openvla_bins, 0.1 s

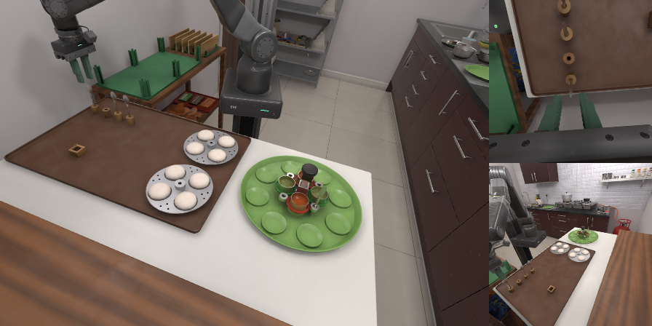R -533 -288 845, -9 73 67, -33 61 -72, 26. Base. Camera 552, 10 -73 -67

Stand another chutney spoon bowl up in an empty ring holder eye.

128 132 131 128 128 128 61 128 128 128
